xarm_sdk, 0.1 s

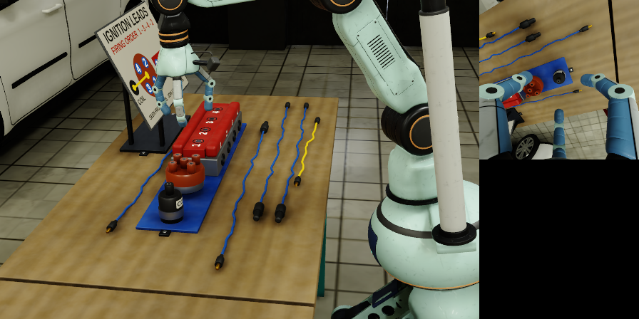R 458 177 296, -6 -4 -100, 78 63 -7, 83, tips 0 -55 147, 40 23 146, -40 23 146. Base. Camera 108 1418 770, 17 -89 -42, -98 -17 -3
arm.set_servo_cartesian([458.1, 176.7, 295.8, -176.1, -0.2, 129.0])
arm.set_gripper_position(498)
arm.move_thumb(0.0, -55.3, 146.7)
arm.move_index(40.5, 23.4, 146.3)
arm.move_middle(-40.5, 23.4, 146.3)
base.move(0.0, 0.0, 0.0)

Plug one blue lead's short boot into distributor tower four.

arm.set_servo_cartesian([469.2, 176.6, 286.3, -175.3, -0.3, 117.7])
arm.set_gripper_position(386)
arm.move_thumb(0.0, -47.3, 146.8)
arm.move_index(29.4, 16.9, 135.1)
arm.move_middle(-29.4, 16.9, 135.1)
base.move(-0.2, -0.2, 0.0)
